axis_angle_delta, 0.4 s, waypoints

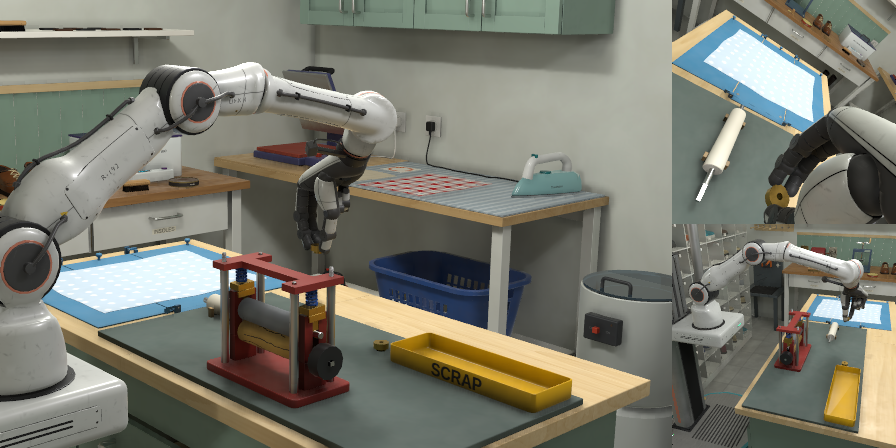R 765 130 199, -2 0 -100, 21 98 0, 19, tips 21 47 176, 33 88 178, 9 87 177, -14 61 80, -31 59 72. Base. Camera -561 -1324 660, 67 71 -21, 73 -68 1

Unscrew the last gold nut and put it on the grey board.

position: 2.4 0.4 -11.3; rotation: 0.05 -0.33 -0.94 3.8; gripper: 0.5; thumb: 0.2 1.3 -0.3; index: -0.1 -0.8 -0.2; middle: 0.0 -0.5 -0.2; ring: 0.0 0.0 0.0; little: 0.1 0.0 0.0
